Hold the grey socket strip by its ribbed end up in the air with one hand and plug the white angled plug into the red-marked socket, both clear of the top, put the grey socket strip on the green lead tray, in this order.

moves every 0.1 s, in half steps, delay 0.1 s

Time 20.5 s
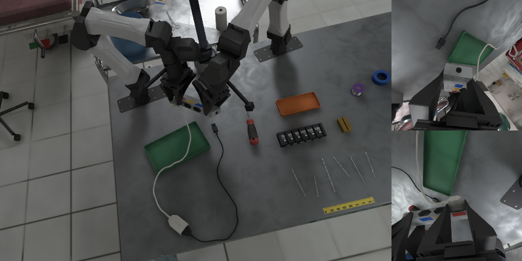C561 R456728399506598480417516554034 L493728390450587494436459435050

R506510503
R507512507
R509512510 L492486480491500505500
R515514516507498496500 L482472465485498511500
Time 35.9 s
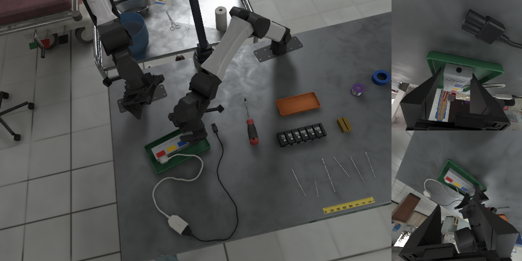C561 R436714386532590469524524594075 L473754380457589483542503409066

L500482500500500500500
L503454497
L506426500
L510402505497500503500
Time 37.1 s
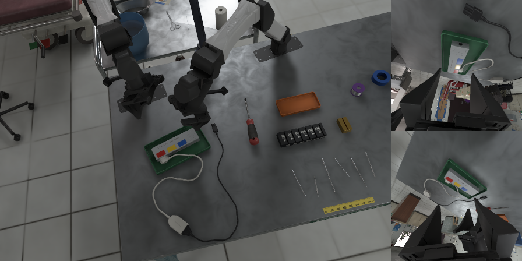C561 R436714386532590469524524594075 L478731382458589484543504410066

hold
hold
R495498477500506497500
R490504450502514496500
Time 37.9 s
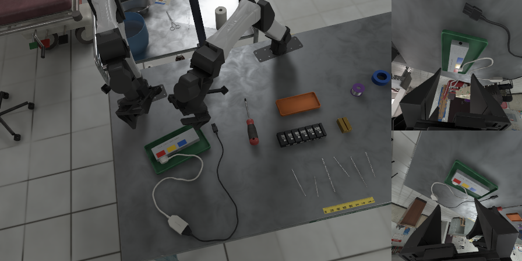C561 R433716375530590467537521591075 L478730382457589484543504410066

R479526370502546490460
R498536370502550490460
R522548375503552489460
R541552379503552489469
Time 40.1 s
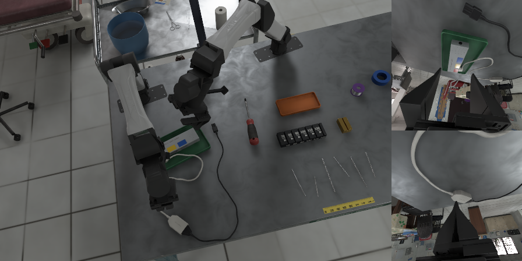C561 R456743316510590457597500523000 L478730382457589484543504410066

R498578504500502500500
R492560491499502499500
R488538475
R480522466
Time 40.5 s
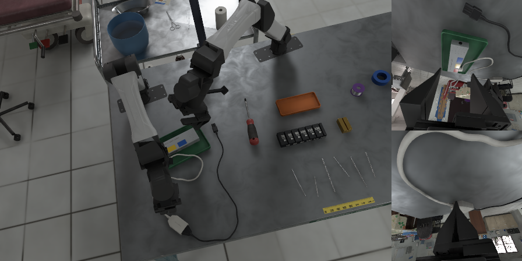C561 R456752316510589455597500523000 L478730382457589484543504410066

R469518463
R469512457
R474508453500500500500
R481508450
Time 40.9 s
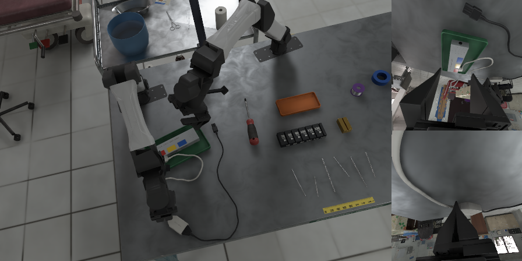C561 R453755310510589455598500522000 L478730382457589484543504410066

R485508448
R488508448
R491506454 L501486499
R490490480
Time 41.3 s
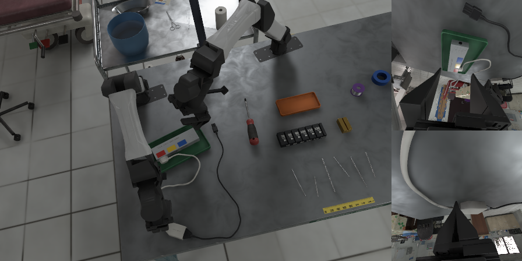C561 R451755303511589456597500522000 L478730382457589484543504410066

R487468506
R482438525
R480402532497500500540
R480376532494500500540
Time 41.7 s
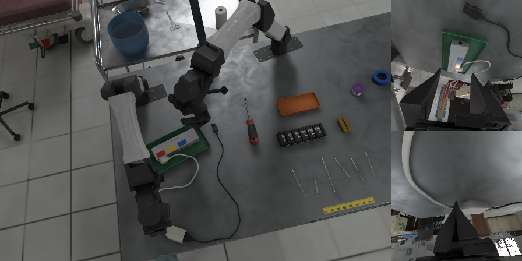C561 R449753302510590457598500522000 L478730382457589484543504410066

R484372530493498498540
R487394525496498498540
R489422521496498498535
R491450514
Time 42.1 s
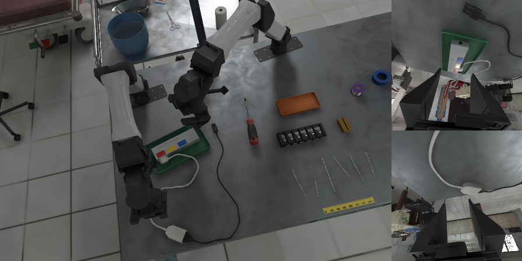C561 R447735307510589455597500522061 L478730382457589484543504410066

R495468507497500500500
hold
hold
R509494483493496498460
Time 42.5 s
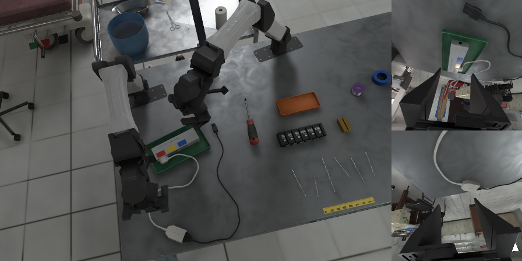C561 R446732309510589456597500522075 L478730382457589484543504410066

R523512466492492497460
R535530444487490495460
R547550430486486497460
R555564423486484497469
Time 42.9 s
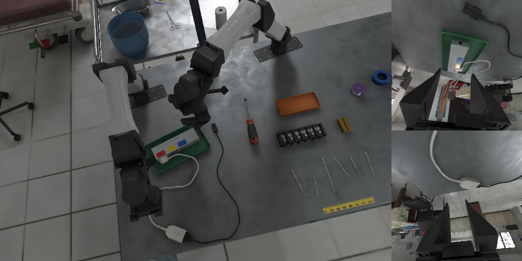C561 R448733305512587452597500525031 L478730382457589484543504410066

R555568420485482495500
R550566425485484495500
R543564437487486495500
R532566460493492498500
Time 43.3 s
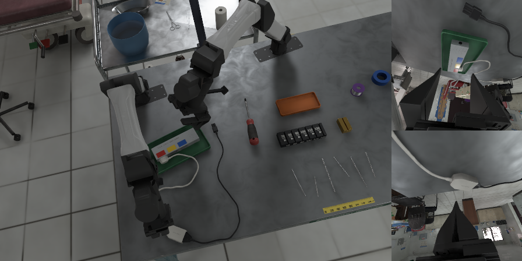C561 R456743293518583447594500533000 L478730382457589484543504410066

R523566484
R523544498497498500500
R527524508497500500500
R529516517500500500500 L501486499
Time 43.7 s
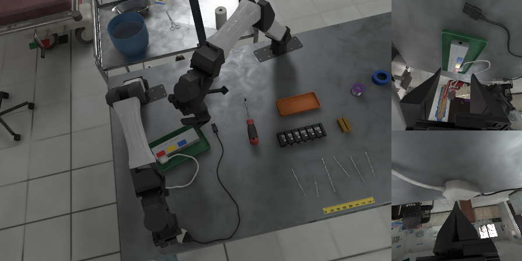C561 R460751289521580444593500536000 L478730382457589484543504410066

R527512527
R526508538
R529508547
R523508549
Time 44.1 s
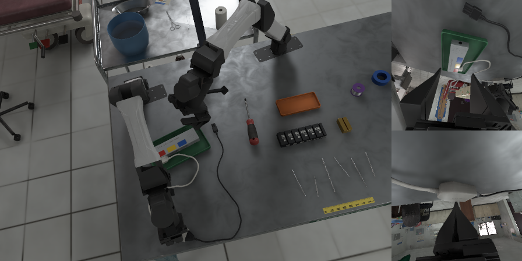C561 R464752290521579442594501535000 L478730382457589484543504410066

R516502547
R504480531
R495452518504500499500
R489430529504500499500
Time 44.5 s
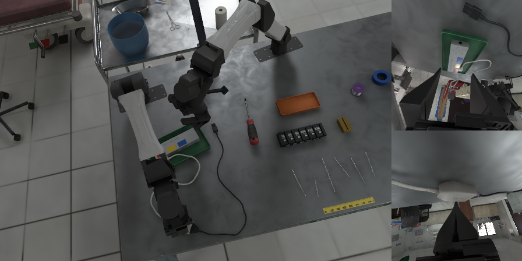C561 R466751295521579443593501536000 L478730382457589484543504410066

R487408545503498500540
R483392553499500499540
R480390559496502498540
R482412557499502499540
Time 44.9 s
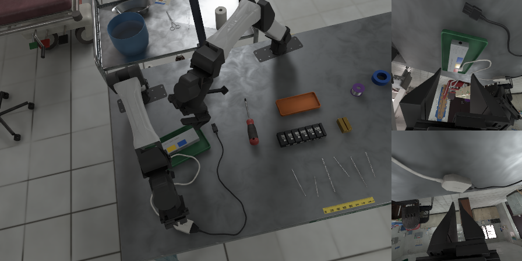C561 R464741302521581446593500536022 L478730382457589484543504410066

R485442549503500500535
R490472536
hold
hold
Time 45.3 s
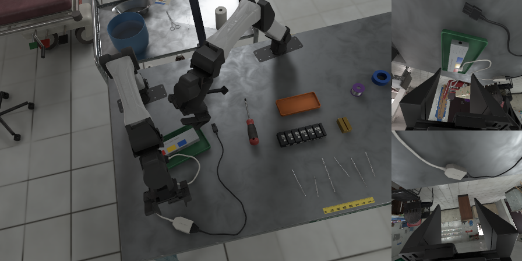C561 R462729308521580444593500536075 L478730382457589484543504410066

R498492510
hold
R500492508
hold
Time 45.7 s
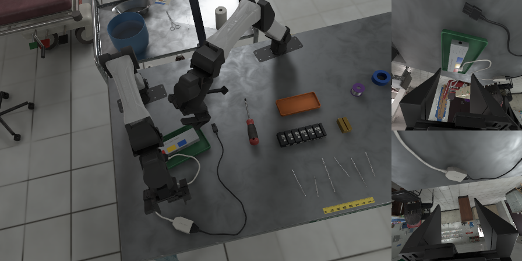C561 R462729309521581445593500536075 L478730382457589483543504410066

hold
hold
hold
hold
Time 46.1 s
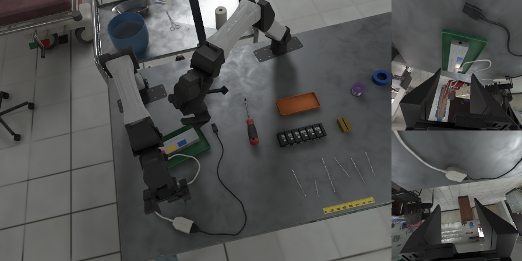C561 R462729309521581445593500536075 L478730382457589483543504410066

done
